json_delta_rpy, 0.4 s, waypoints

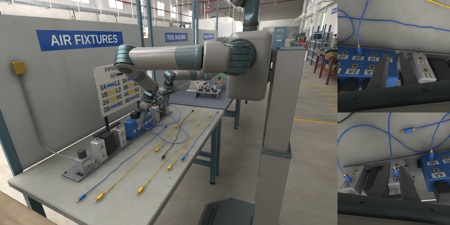R 651 -211 975, 33 -12 -94, 36 93 0, 26. L 648 99 954, 33 8 -94, -27 96 -1, 26. Base. Camera -47 1017 1448, 44 -83 -35, -89 -45 -5

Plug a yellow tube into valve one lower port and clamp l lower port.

{"right": {"position": {"x": -40.5, "y": 8.8, "z": 2.2}, "rotation": {"roll": 0.1, "pitch": 0.4, "yaw": -26.7}}, "left": {"position": {"x": -35.6, "y": 163.2, "z": 6.4}, "rotation": {"roll": 0.3, "pitch": 0.6, "yaw": 24.5}}, "base": {"forward": 0.1, "left": 0.0, "turn_left": 0.0}}
